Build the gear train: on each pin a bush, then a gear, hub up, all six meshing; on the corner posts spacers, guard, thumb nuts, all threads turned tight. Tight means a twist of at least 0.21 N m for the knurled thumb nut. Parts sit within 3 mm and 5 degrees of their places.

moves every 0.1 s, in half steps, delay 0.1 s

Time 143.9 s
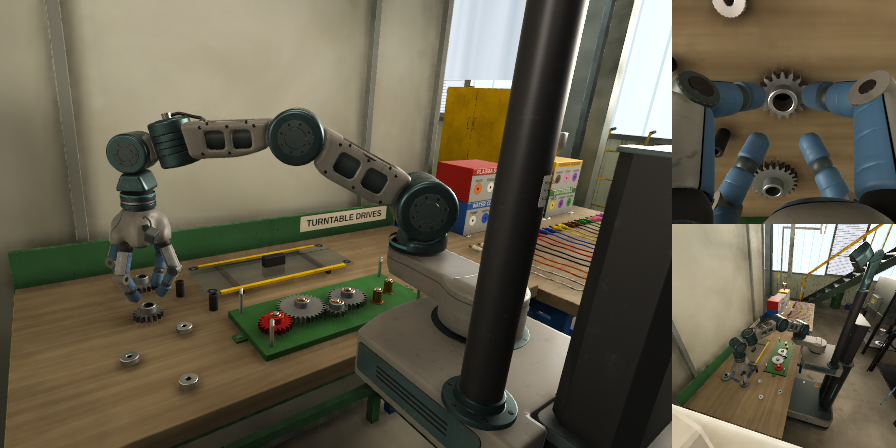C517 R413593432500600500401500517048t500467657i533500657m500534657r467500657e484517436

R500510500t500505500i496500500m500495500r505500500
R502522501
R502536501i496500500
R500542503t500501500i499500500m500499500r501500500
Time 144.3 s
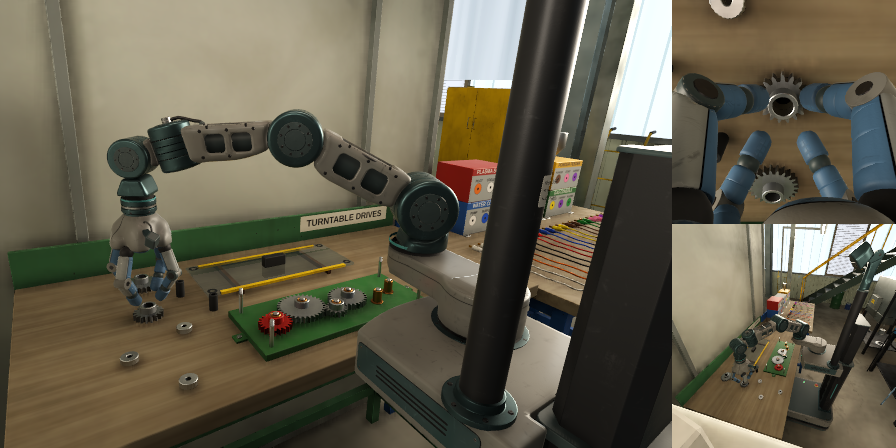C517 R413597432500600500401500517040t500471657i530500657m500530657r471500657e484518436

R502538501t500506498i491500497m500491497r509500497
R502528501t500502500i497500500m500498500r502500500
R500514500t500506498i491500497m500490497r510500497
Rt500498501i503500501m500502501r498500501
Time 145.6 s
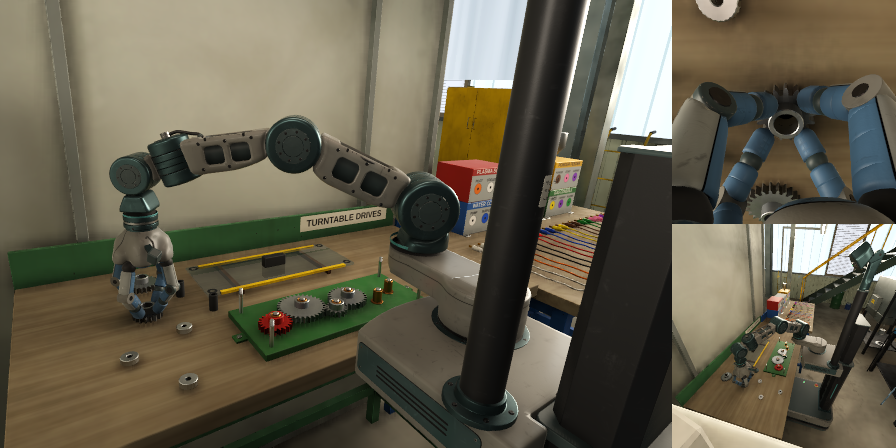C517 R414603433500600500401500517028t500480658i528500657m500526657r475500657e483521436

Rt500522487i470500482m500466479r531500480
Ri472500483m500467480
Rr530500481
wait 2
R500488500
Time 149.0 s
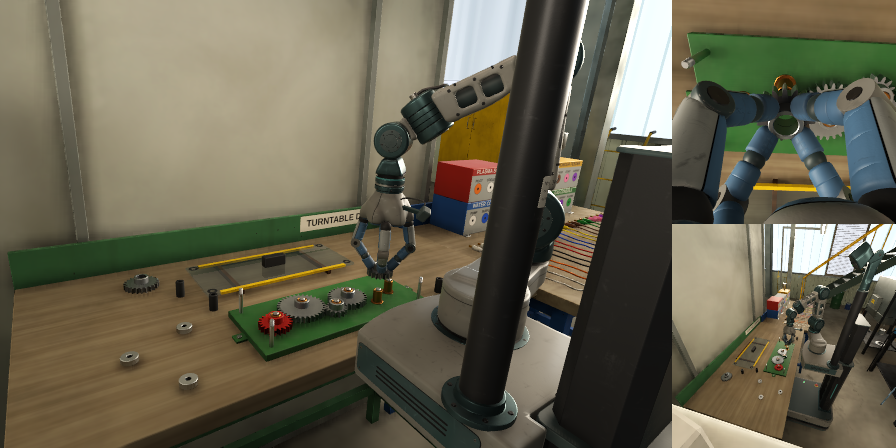C517 R530583455500600500401500511023t500481656i521500655m500523656r479500656e589480436

Ri472497482r530497481
Ri472497482r530497481
R500506500i472497482r530497481
R500520500i472497482r530497481
R498534499i472497482r530497481
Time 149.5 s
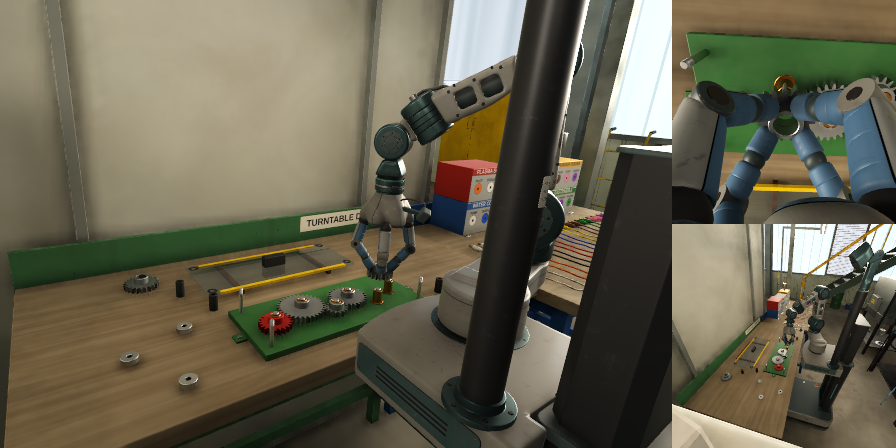C517 R530585455500600500401500511023t500481656i521500655m500523656r479500656e589480436

R498540499i472497482r530497481
R500540500i472497482r530497481e471506504
R500538500i472497482r530497481e472508502
R501536498500502500500i472497482r530497481
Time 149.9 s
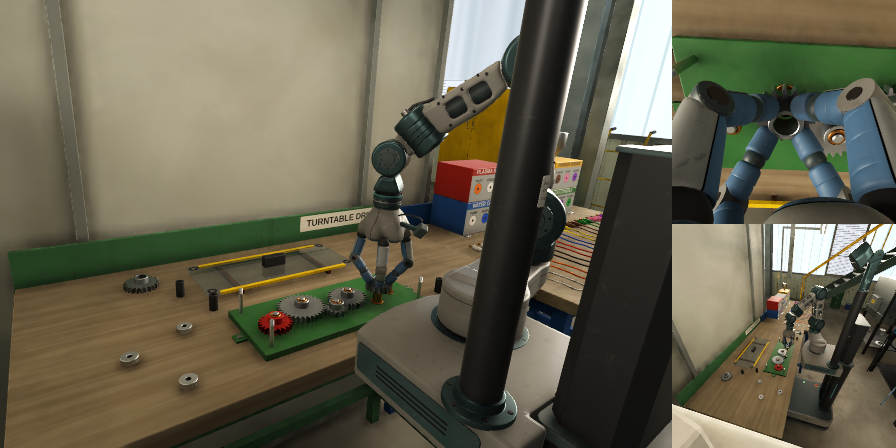C517 R530593455500600500401500511023t500481656i521500655m500523656r479500656e583481438

R500532500i472497482r530497481
R500524500500500500500i472497482r530497481
Ri472497482r530497481
R500502500i472497481r530497480
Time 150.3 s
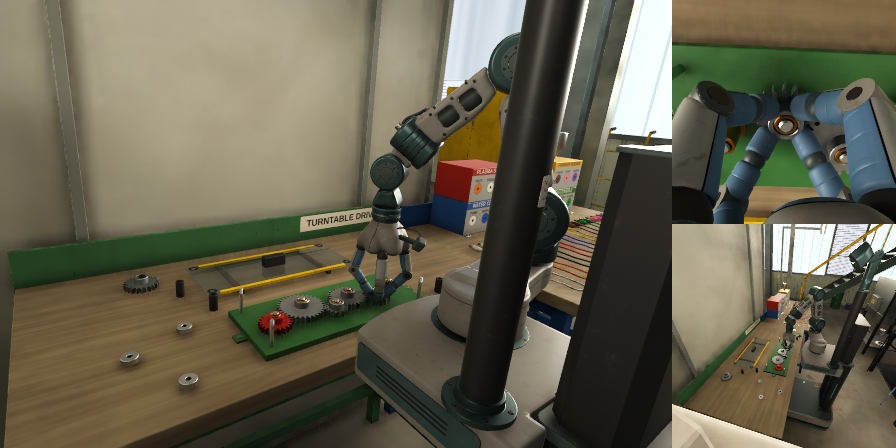C517 R530599455500600500401500512023t500481656i521500655m500523656r479500656e578482439

Ri472497481r530497480
Rt500518490i472497481r530497480
Rt500514492i478497487m500475486r524497486
Rt500505498i492499496m500491496r508499496
R500500500500498500500t500499500i501500500m500501500r499500500
Rt500497500i503500500m500503500r497500500
R500496500500500500500t500495500i505500500m500505500r495500500
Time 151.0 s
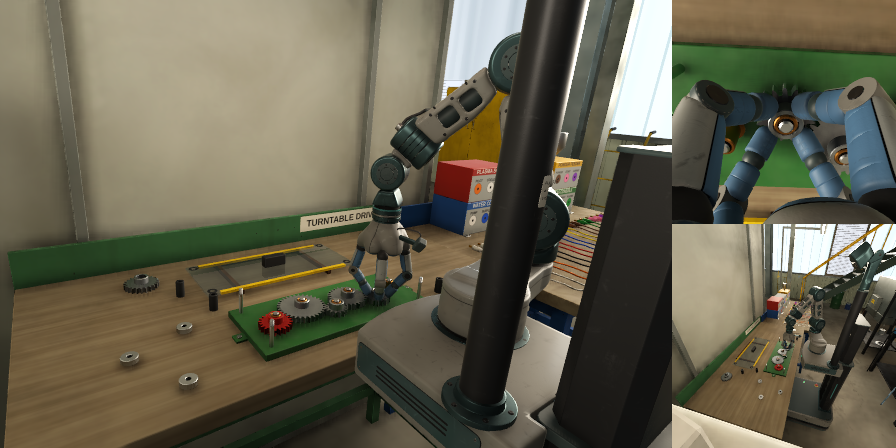C517 R530599455500600500401500511027t500479656i523500655m500525656r478500656e578482439

R500486500500502500500t500491500i509500501m500508500r492500500
R500468500t500491501i508500502m500507501r493500501
R500442500i504500502m500503501
R498418503t500495501i504500501m500502501r496500501
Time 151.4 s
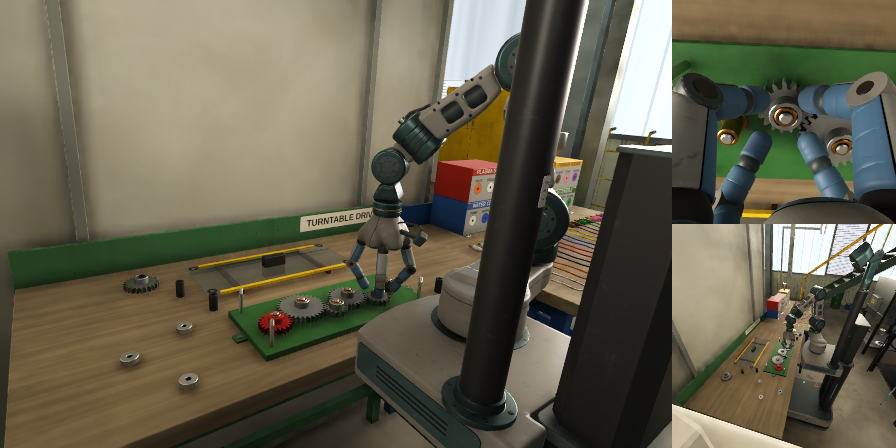C517 R530594455500600500401500512043t500470656i530500656m500532657r470500656e580481438

R489410512500504500500i502500501r497500501
R479416522500506500500
R477440526501508498500
R481466523501506498500i501500500m500501500r499500500
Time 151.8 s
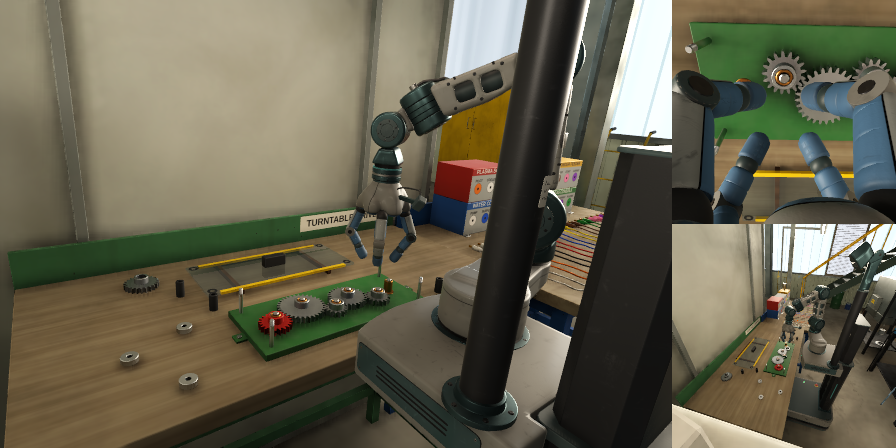C517 R528577458499600500401499515047t500467657i533500657m500533657r468500657e589480436

hold
R497496505
hold
hold
hold
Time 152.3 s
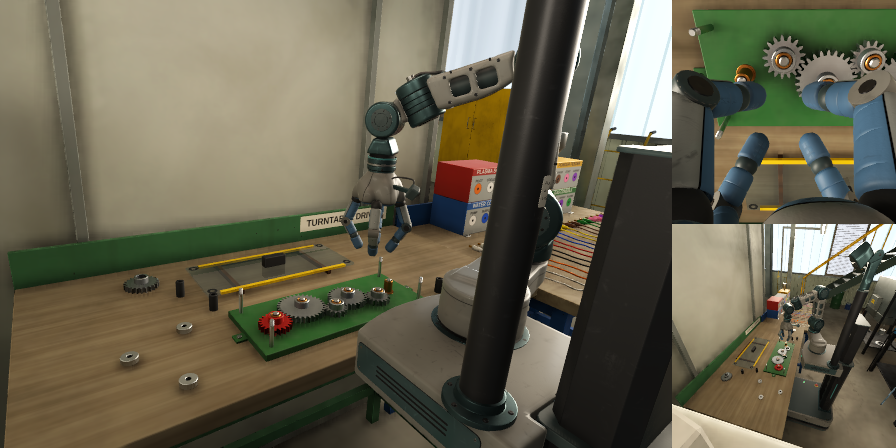C517 R526574460500600500401500517048t500467657i534500657m500533657r467500657e588480437

B496500500
B484500500
B468500501
B455500501
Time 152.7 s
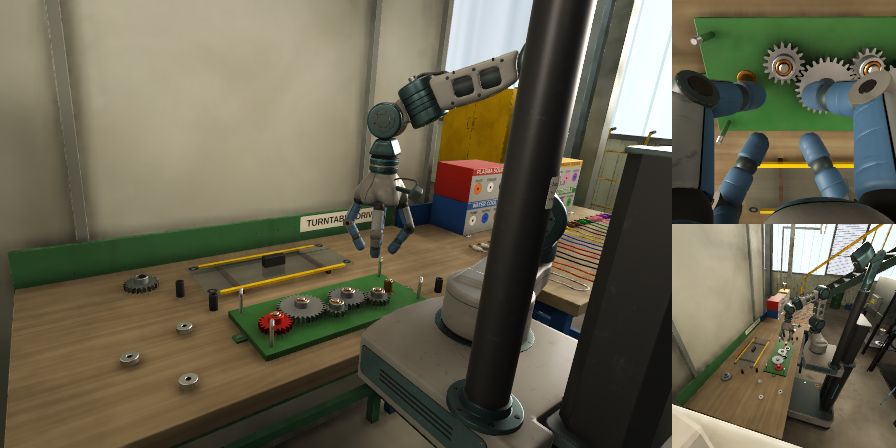C517 R528575457500600500401500517048t500467657i534500657m500534657r467500657e589480435

B450500501
B453500501
B463500501
B478500500
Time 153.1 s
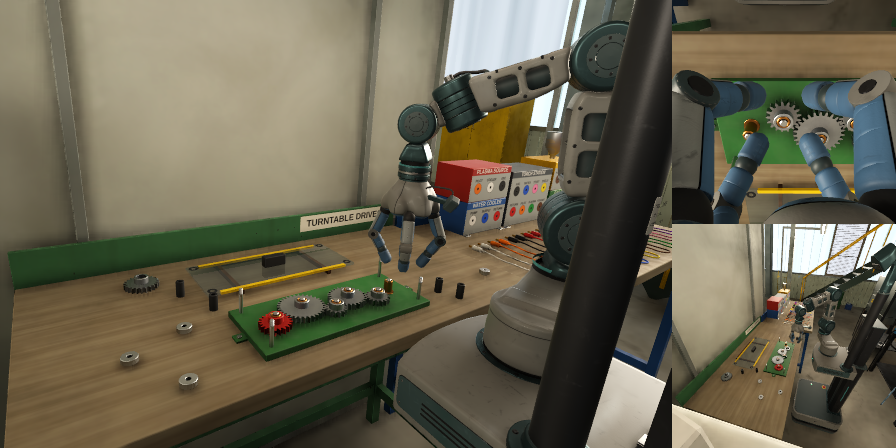C517 R540574440500600501401500517048t500467657i534500657m500534657r467500657e601480418

B493500502
B500500508
B501500517
B500500528
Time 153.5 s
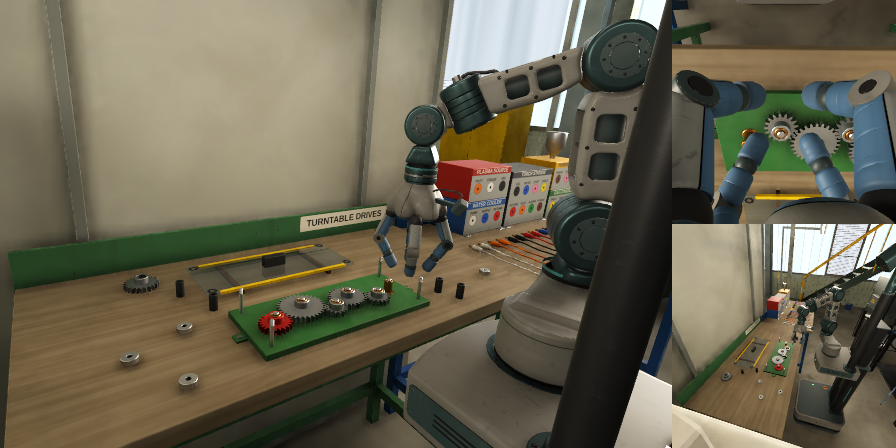C517 R541574436500600500401500515048t500467657i534500657m500534657r467500657e604480414

R498500499 B500500538
B500500546
R498500499 B500500554
B500500561
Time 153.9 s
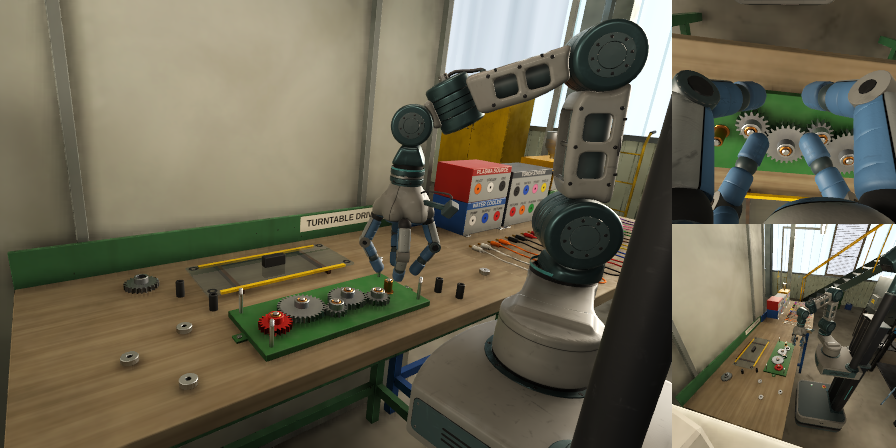C517 R533574430500600500400500503048t500467657i534500657m500534657r467500657e599480415

B500500567
B500500572
B500500576
B500500579
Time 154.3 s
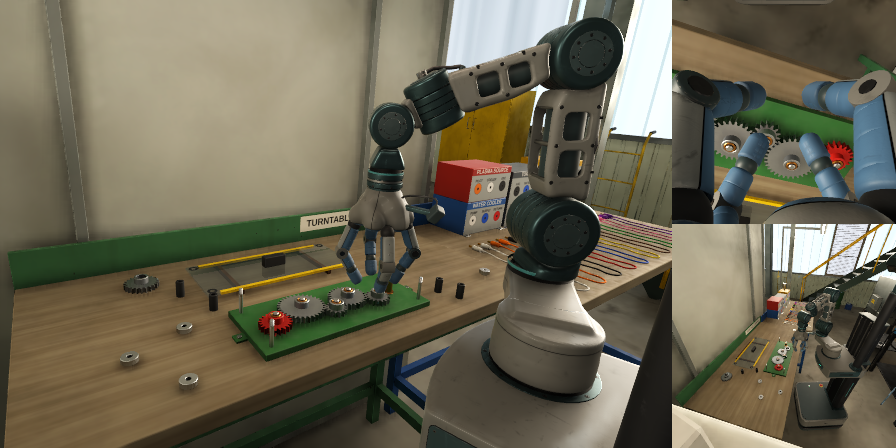C517 R522574416500600500402500482048t500467657i534500657m500534657r467500657e589480416

R498500499 B500500580
B500500581
B500500581
B500500579
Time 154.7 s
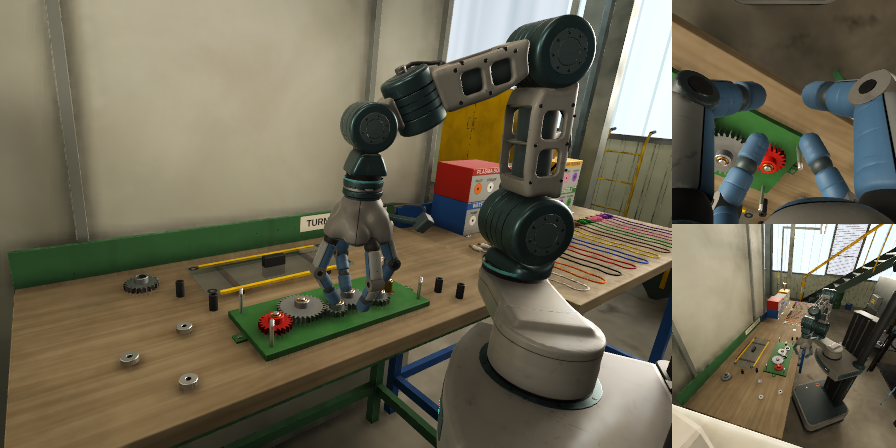C517 R512574398500600500409500459048t500467657i534500657m500534657r467500657e577480414

B500500575
B500500570
B500500564
B500500558
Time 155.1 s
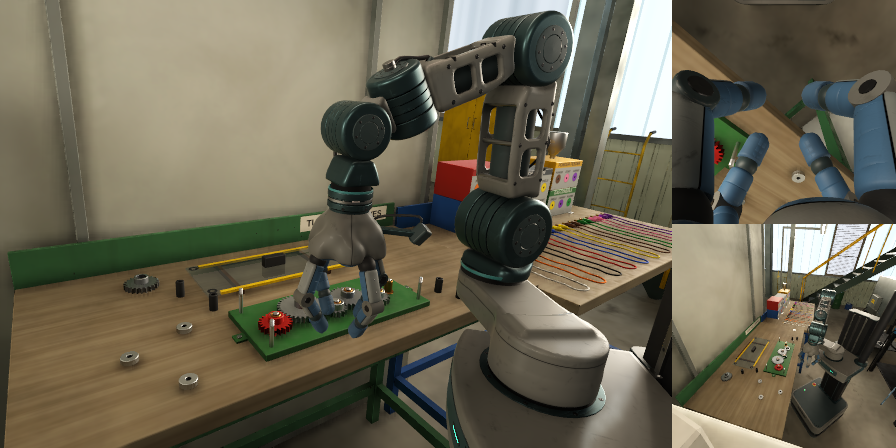C517 R507574379500600500420500440048t500467657i534500657m500534657r467500657e567480409

B500500550
R500500503 B500500542
B500500533
B500500523
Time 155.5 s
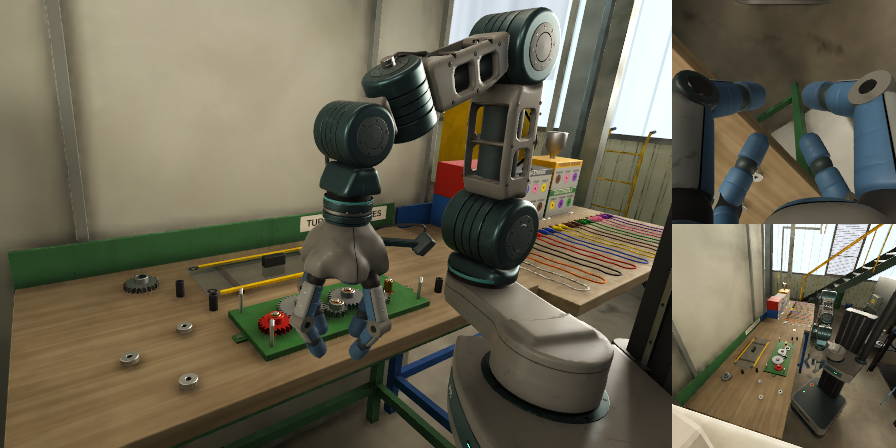C517 R506574367500600500430500429048t500467657i534500657m500534657r467500657e561480405

B500500513
hold
B501500494
B503500484
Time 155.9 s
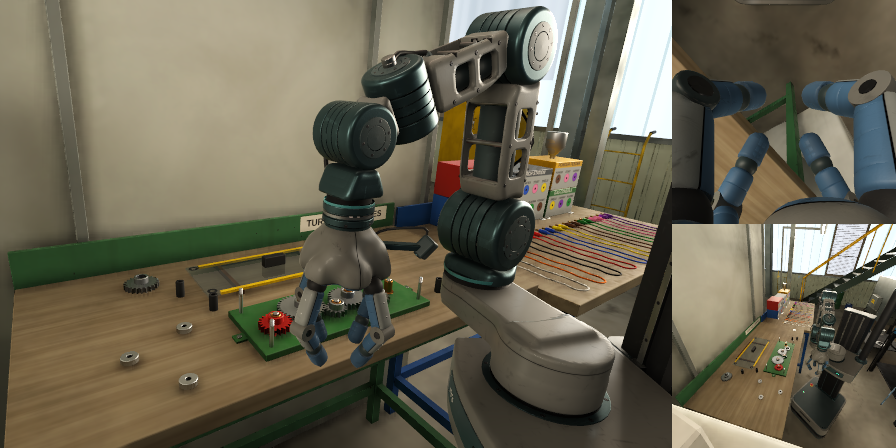C517 R506574364500600500432500427048t500467657i534500657m500534657r467500657e560480404

B506500473
R499500502 B508500463
R499500502498502499500 B510500455
R500500503 B512499447
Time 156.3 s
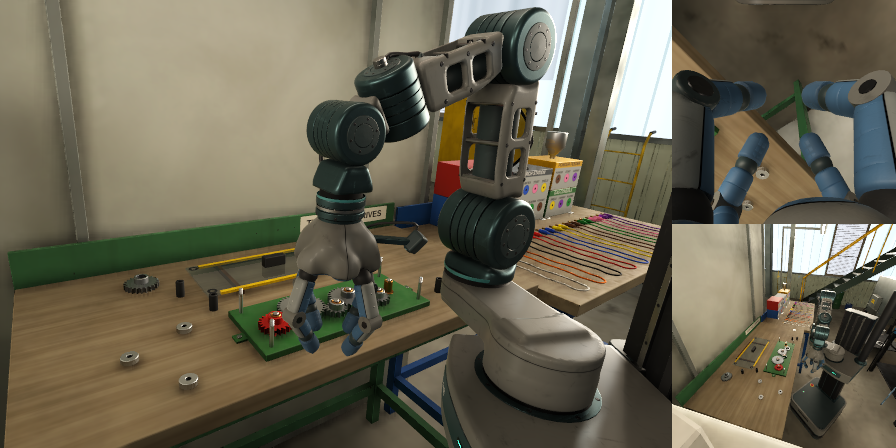C517 R504574372500600500426500433048t500467657i534500657m500534657r467500657e560480406

B514499440
B515499434
B516499430
B517499425
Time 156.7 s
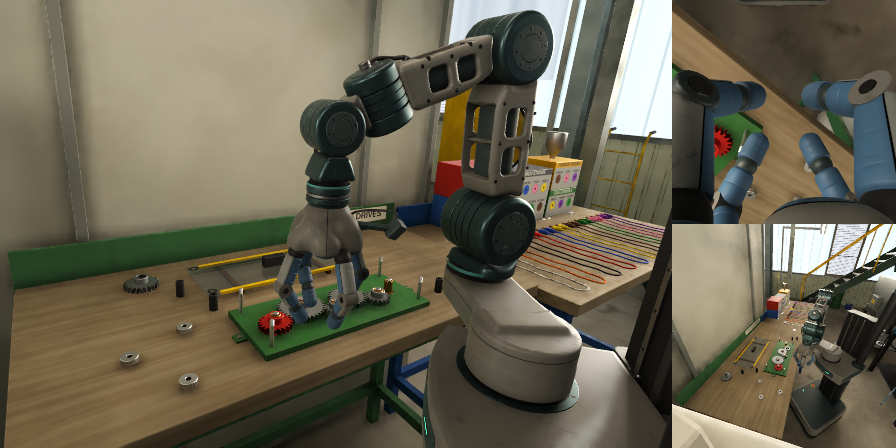C517 R500574389500600500414500449048t500467657i534500657m500534657r467500657e562480411

B518499422
B518498419
B519498418
B519498420
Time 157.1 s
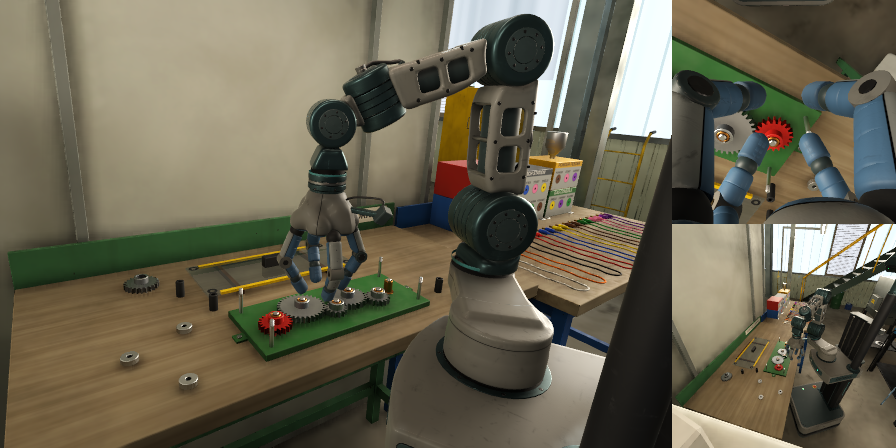C517 R500574411500600500404500470048t500467657i534500657m500534657r467500657e565480417

B518499423
B517499426
B516499429
B515499433
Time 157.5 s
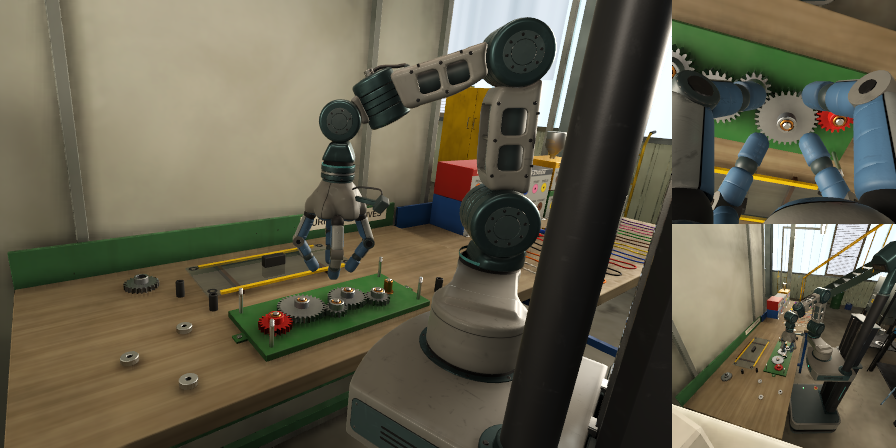C517 R504574431500600500400500493048t500467657i534500657m500534657r467500657e569480423

B513499440
B512499448
B510499456
B508499465
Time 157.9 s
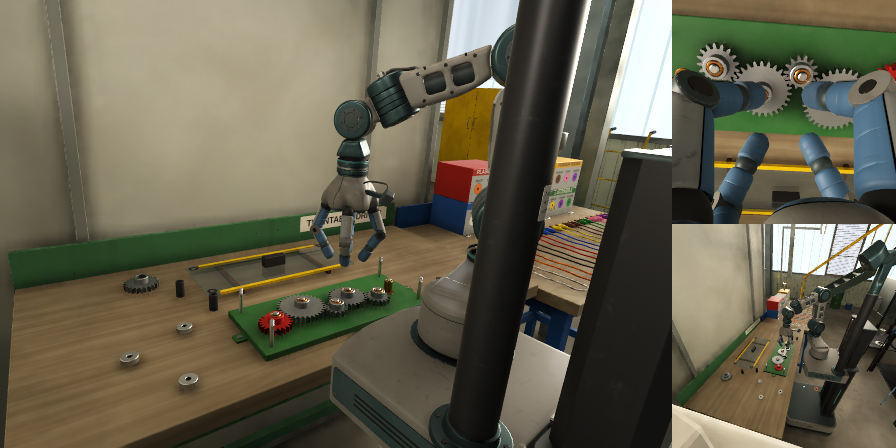C517 R511574446500600500401500511048t500467657i534500657m500534657r467500657e574480426

B506499474
B504499484
R498500499 B502499493
hold
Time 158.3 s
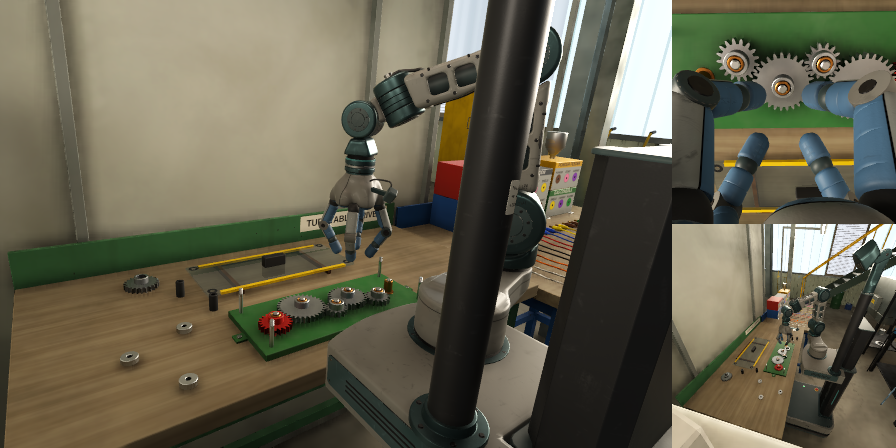C517 R514574451500600500402500518048t500467657i534500657m500534657r467500657e576480428

hold
hold
hold
R487500501 B500500500
R469500503
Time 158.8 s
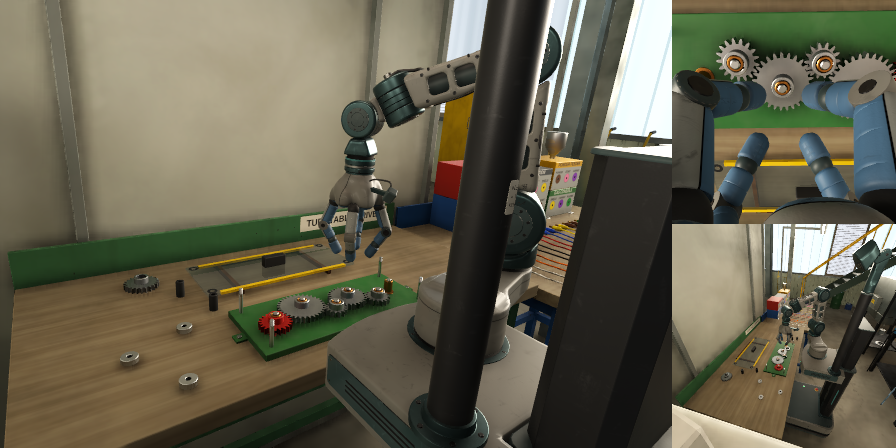C517 R514574451500600500402500518048t500467657i534500657m500534657r467500657e576480428

R441500507
R417500510
R399500512
R392500512
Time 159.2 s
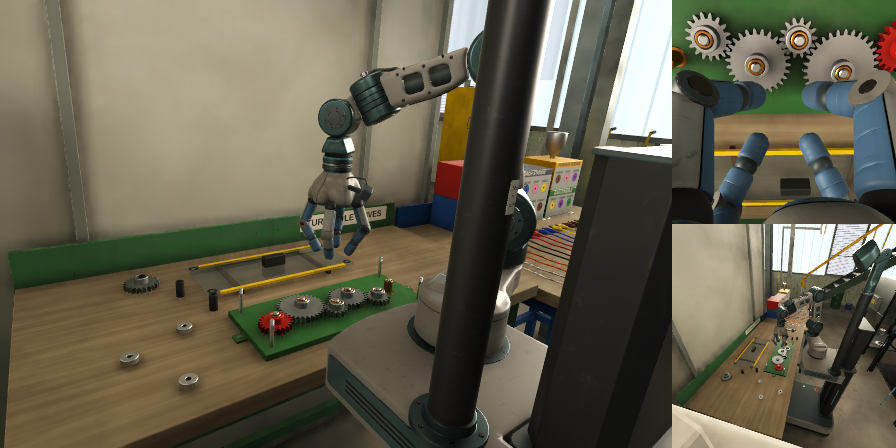C517 R501574453500600500402500518048t500467657i534500657m500534657r467500657e566481432

R389500512
R389500512
R389500512
R390500511
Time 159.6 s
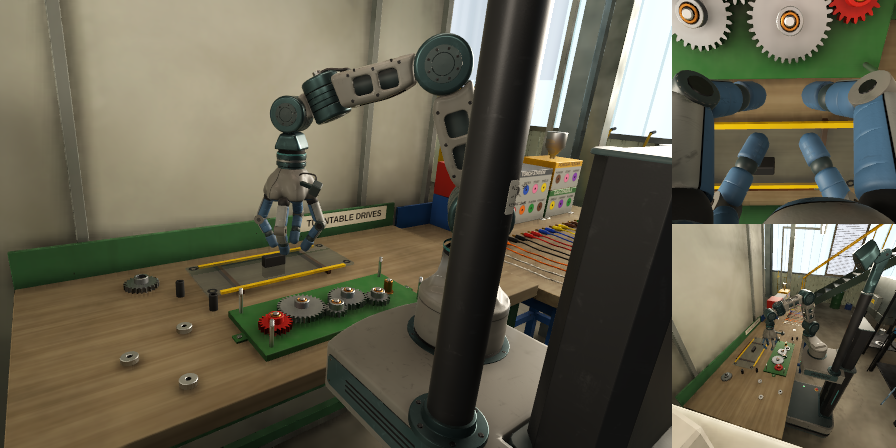C517 R478574455501600499402501518048t500467657i534500657m500534657r467500657e546484439

R390500511
R389502512
R390502513
R392500512e403542513
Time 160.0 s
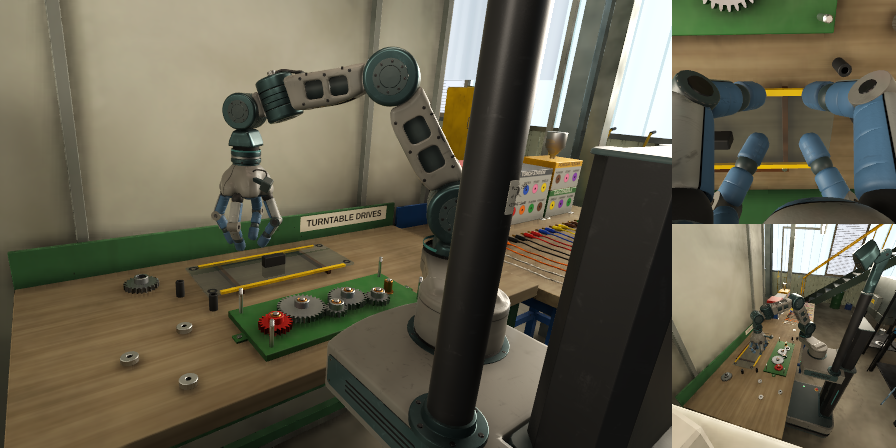C517 R455574457501600499402501518048t500467657i534500657m500534657r467500657e525490443

R390500511e403546510
R392500512e401548509
R389500512
R389500512
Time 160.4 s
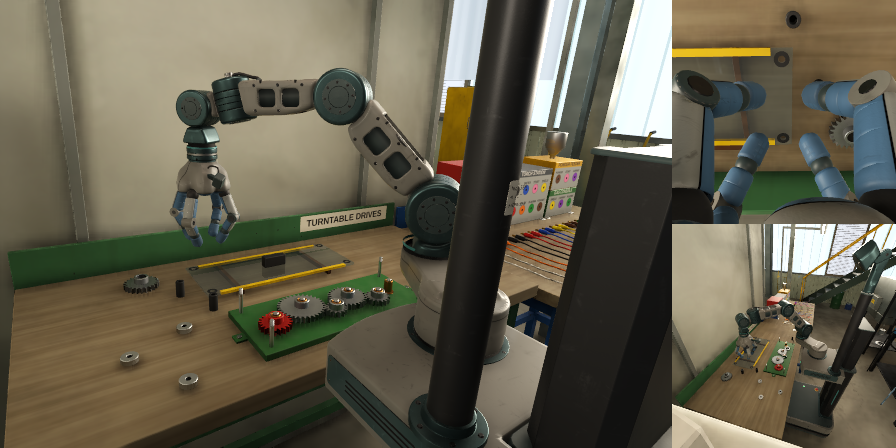C517 R432574460501600499402501518048t500467657i534500657m500534657r467500657e504500445

R389504512
R392512512
R399526512502498501500
R406542512e398566478
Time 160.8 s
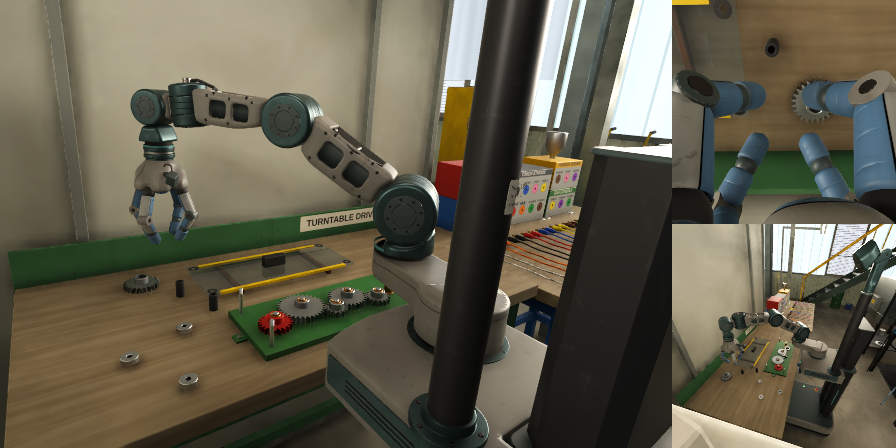C517 R409576462501600499402501518048t500467657i534500657m500534657r467500657e482511445

R428562508
R452576505
R477566506
R491546506
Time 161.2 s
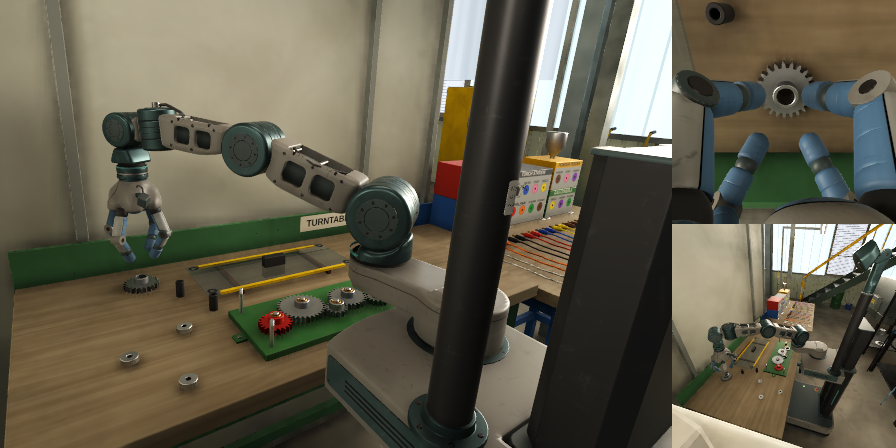C517 R396589463501600499401501517048t500467657i534500657m500534657r467500657e465525442

R496522502
hold
R500500500
hold
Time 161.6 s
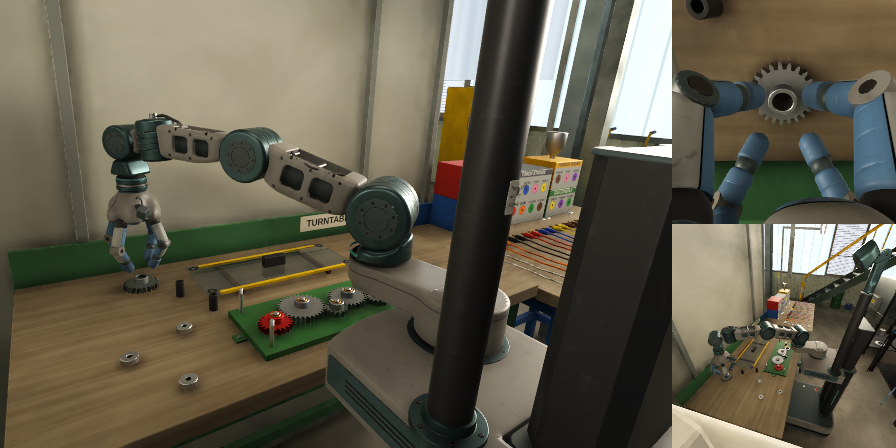C517 R395593464500600500401500517048t500467657i534500657m500534657r467500657e464527442

R502500501
R502506501t500504500i496500500m500495500r504500500
R502516501
R502528501t500504500i496500500r504500500
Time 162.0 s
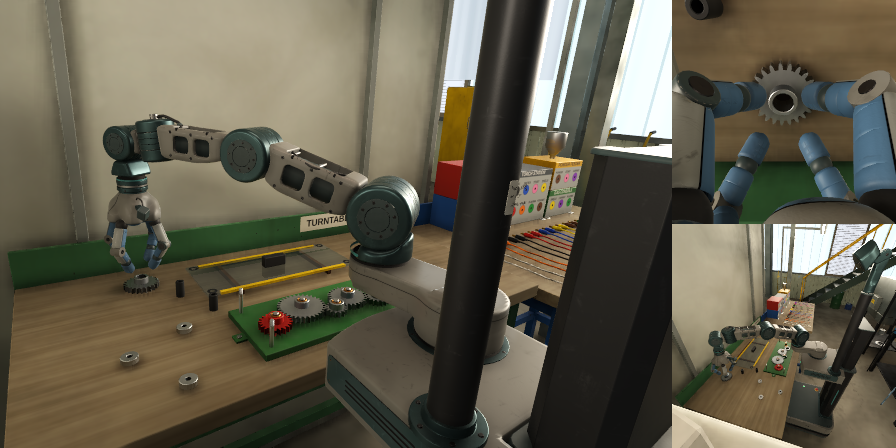C517 R396594464500600500401500517045t500468657i532500657m500532657r468500657e464527442

R502540501t500504500i496500500m500496500r504500500
R502542501t500505498i492500497m500492497r508500497
R502534501t500502500i498500500m500498500r502500500
R500522503t500506498i490500496m500490496r510500496
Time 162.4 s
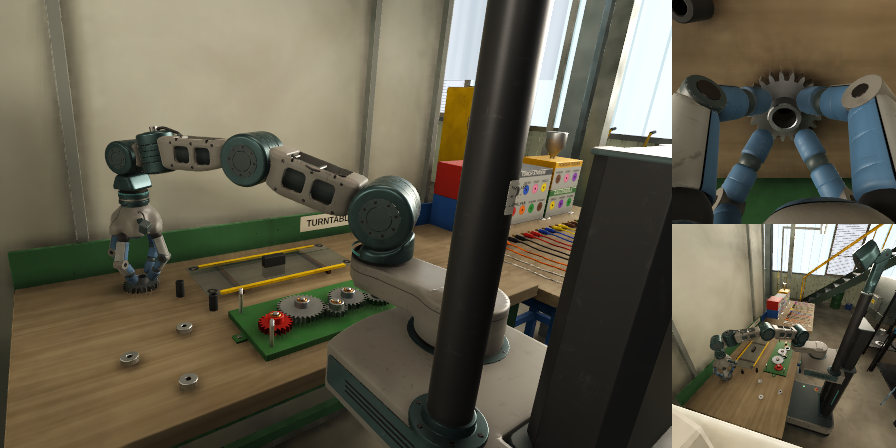C517 R396602464500600500401500517033t500474656i526500656m500525656r474500656e464529442

R500508500t500512495i482500492m500481491r518500492
R500504500t500514493i479500489m500478489r521500489
R500502500t500505498i490500496m500489495r509500496
Rt500509496i484500492m500483492r515500493
R500502500500502500500t500516492i473500484m500472484r526500485
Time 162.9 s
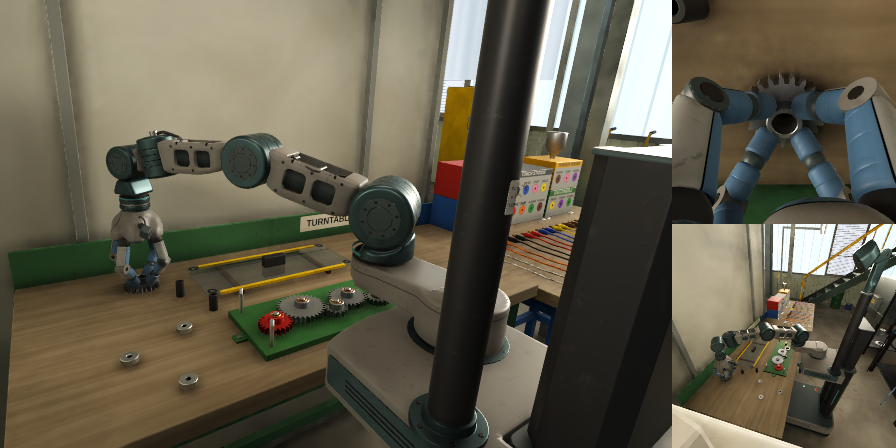C517 R396604464500600500401500517025t500478655i522500655m500522655r479500654e464530443

Rt500518490i471500482m500471482r527500483
Rm500471482r527500483
Rt500517491
hold
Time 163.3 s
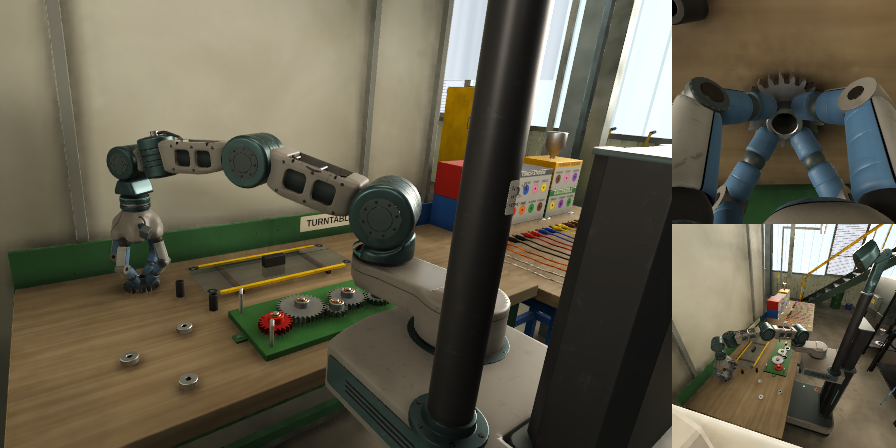C517 R396604464500600500402500518024t500478654i522500655m500521655r480500654e464530443

hold
R500486500
R500468500
R501436498502498501500
R513412499
R543412501e545442509
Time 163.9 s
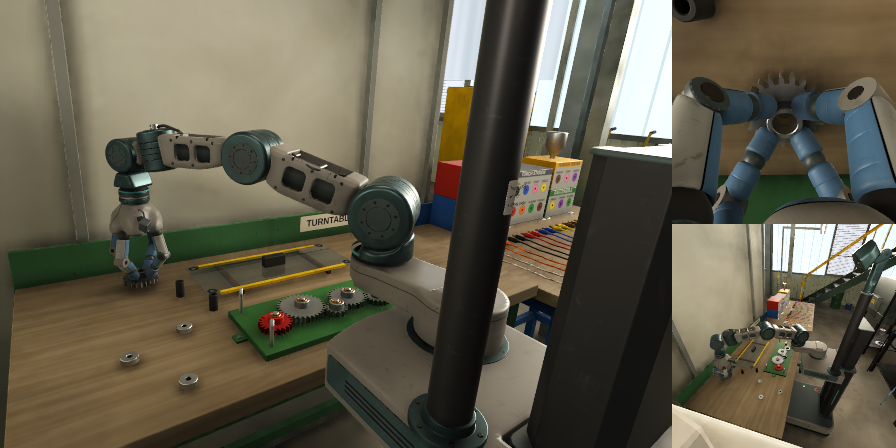C517 R396598464500600500402500517024t500479654i522500655m500521655r480500654e465527442

R575430501498498499500e577428520
R603458504498498499500e599424523
R611480502
R615494500498498499500
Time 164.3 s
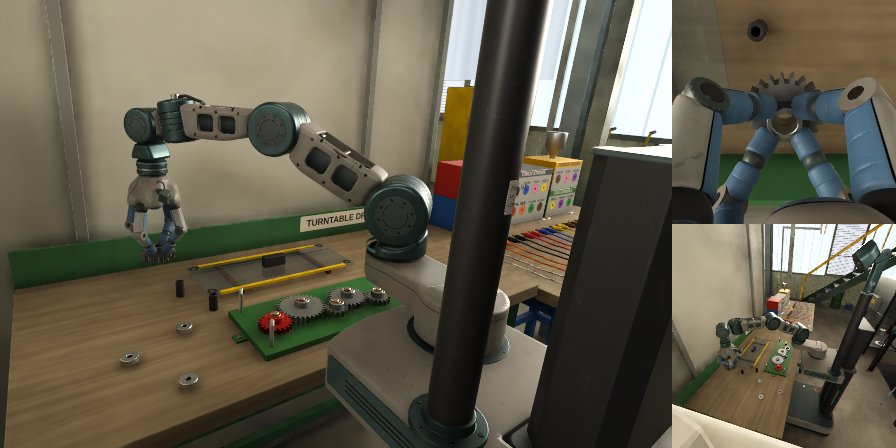C517 R409584465499600501401499516024t500479654i522500655m500521655r480500654e479513445

R615498503
R615498503498498499500
R615498503
R614498502
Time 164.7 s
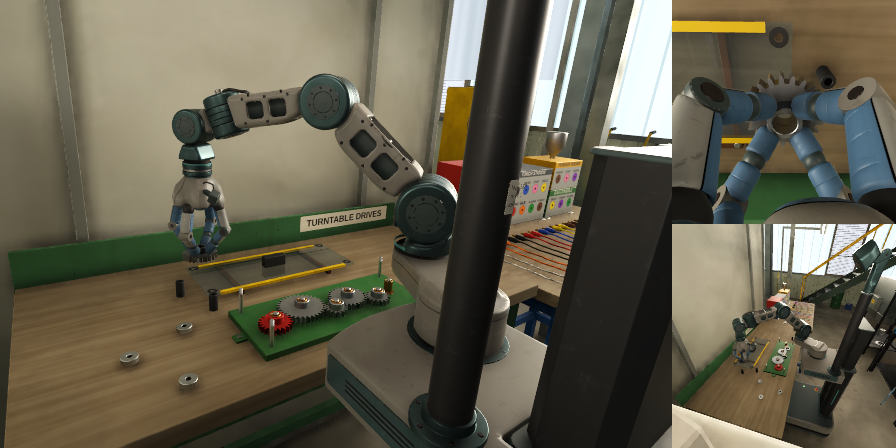C517 R433584465499600500401499515024t500479654i522500655m500521655r480500654e501501447

R614498502498498499500
R614498502
R614498504
R613498503501498498500
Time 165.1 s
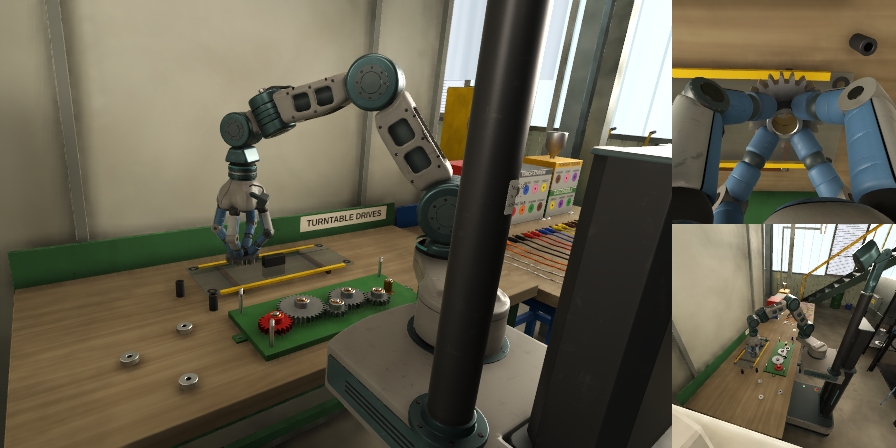C517 R456584466499600500401499514024t500479654i522500655m500521655r480500654e521492446

R613498503
R614498502
R614498502498498499500
R614498502
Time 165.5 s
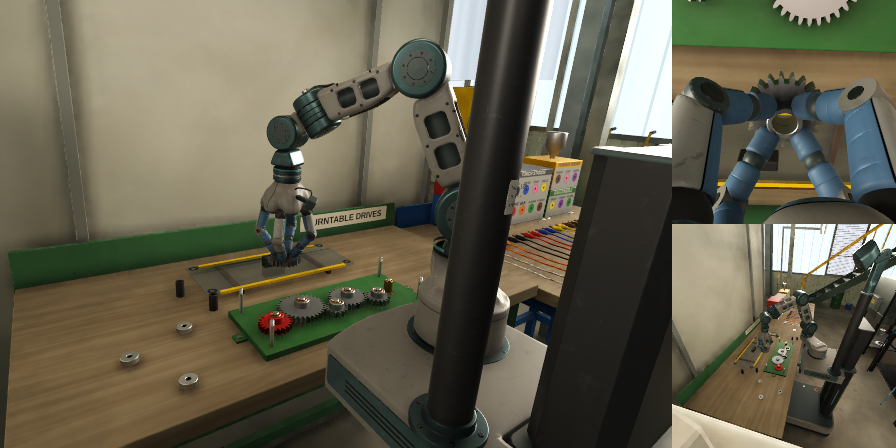C517 R480584467499600501401499513024t500479654i522500655m500521655r480500654e541486443

R613498503
R613498503500498497500
R613498503
R614498502
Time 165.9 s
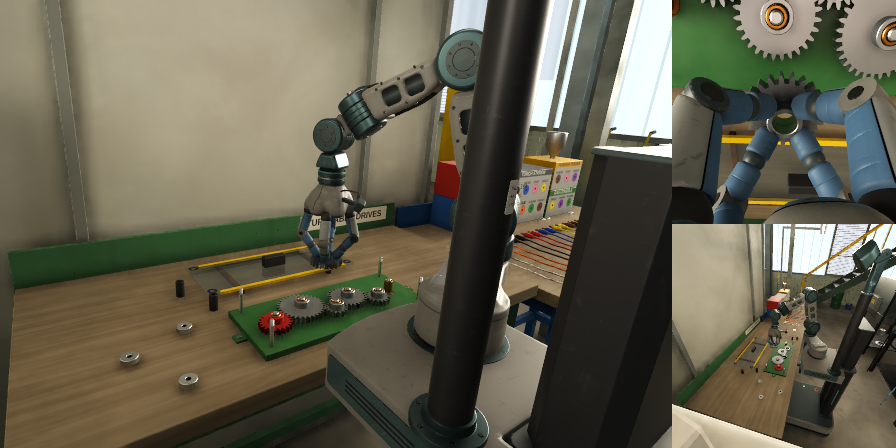C517 R503584467499600501401499512024t500479654i522500655m500521655r480500654e559482438

R611498502
R606498502500498500500
R597498502
R575498501t500516492i470500481m501471482
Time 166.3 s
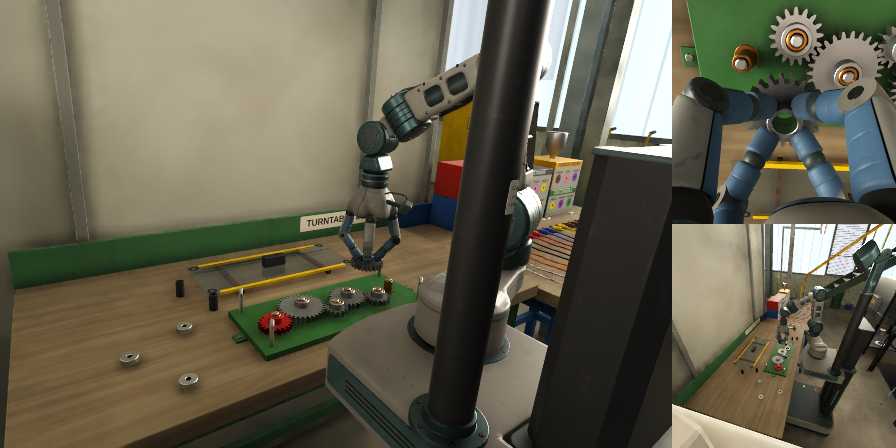C517 R526584468499600501401499511024t500479654i522500655m500521655r480500654e575480430

R548498502m501471482
R520500502m501471482
Rm501471482
R500498500m501471482
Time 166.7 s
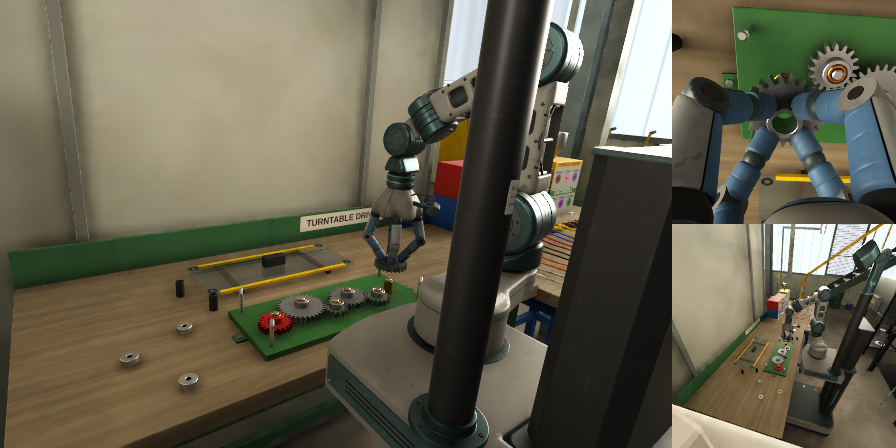C517 R538584468499600500401499510024t500478654i522500655m500521655r480500654e582480425

Rm501471482
Rm501471482
Rm502471482
R498500499m502471482
R498512499498500499500m502471482
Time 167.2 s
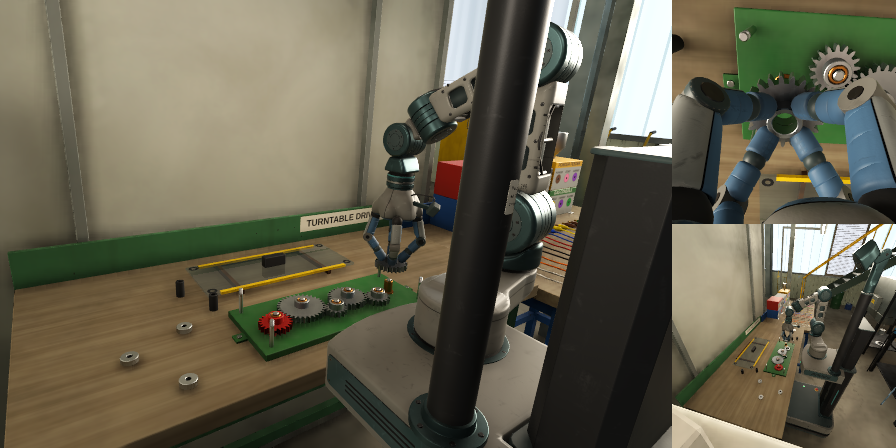C517 R538584468499600500401499510024t500478654i522500655m500521655r480500654e582480426

R499528502m502471482
R499538502m502471482
R500540500m502471482
R498536499500500500500m502471482
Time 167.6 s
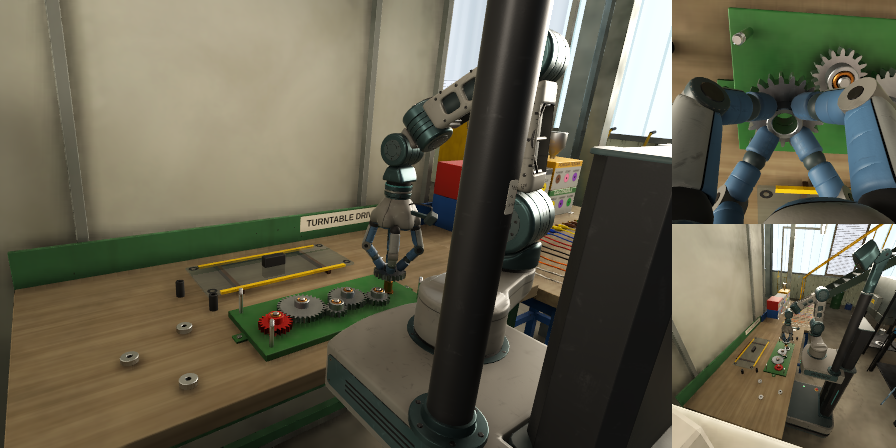C517 R537590468500600500401500510024t500478654i522500655m500521655r480500654e578480429

R500534500m502471482
R500532500m502471482e486510517
R500528500m502471482e489512512
R500516500m502471482e493508507
